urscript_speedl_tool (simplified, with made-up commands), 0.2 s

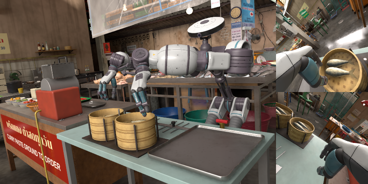R -204 225 1376, 0 100 0, -70 0 -71, 34, tips 21 31 153, 30 85 154, 5 85 154. L 8 227 926, 18 98 -9, 22 5 97, 27, tips 21 -25 153, 22 -91 155, 9 -54 93. Base. Camera 379, -2 15 99, 99 11 0

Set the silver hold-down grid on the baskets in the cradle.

right: speedl(in_tool([0.000, 0.000, 0.000, 0.00, 0.00, 0.00]), a=5)
right: rq_move(183)
right: set_thumb([0.000, 0.000, 0.000])
right: set_index([0.000, 0.000, 0.000])
right: set_middle([0.000, 0.000, 0.000])
left: speedl(in_tool([0.019, -0.003, 0.055, 0.00, 0.00, 0.00]), a=5)
left: rq_move(196)
left: set_thumb([0.000, 0.000, 0.000])
left: set_index([0.000, 0.000, 0.000])
left: set_middle([0.000, 0.000, 0.000])
set_base([0.000, 0.000, 0.00])
